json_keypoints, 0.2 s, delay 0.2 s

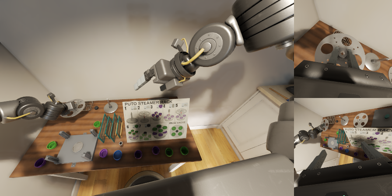R 394 -78 1302, 39 50 -77, 27 -87 -42, 110. L 641 431 1001, 72 16 -67, 22 -98 -1, 27. Base. Camera 128 -13 1537, 67 -12 -73, -18 -98 0
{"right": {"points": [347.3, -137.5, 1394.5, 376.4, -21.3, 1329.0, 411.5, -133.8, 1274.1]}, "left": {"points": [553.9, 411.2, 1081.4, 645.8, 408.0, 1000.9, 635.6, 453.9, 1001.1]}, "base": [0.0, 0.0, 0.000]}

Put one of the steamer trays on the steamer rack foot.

{"right": {"points": [347.5, -138.3, 1394.3, 376.7, -22.1, 1329.0, 411.8, -134.6, 1274.0]}, "left": {"points": [574.1, 379.9, 1137.7, 661.2, 352.8, 1057.1, 664.5, 393.1, 1057.3]}}
